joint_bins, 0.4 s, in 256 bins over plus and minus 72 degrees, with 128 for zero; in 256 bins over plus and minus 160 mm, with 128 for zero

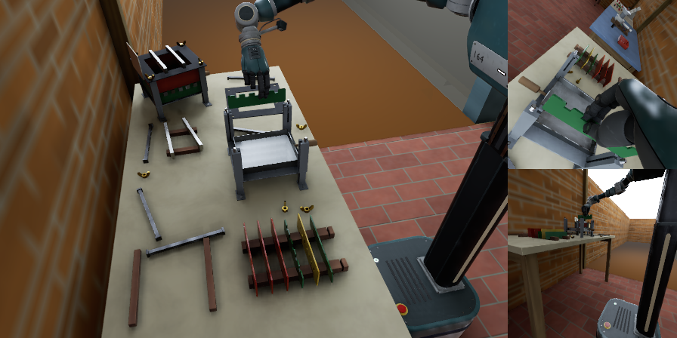R joints 88 56 -106 64 143 -74 -97, 562 -296 1016, 0 12 -99, 0 99 12, 0, tips 15 43 124, 23 54 125, 7 54 125, -10 43 56, -22 42 51. Torso joints 799. Base. Camera 738 644 1594, -10 -72 -68, -98 18 -4

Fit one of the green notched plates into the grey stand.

124 127 129 126 128 130 125 0 128 128 128 128 128 128 128 128 128 128 128 128 128 128 128 128 128 128 128
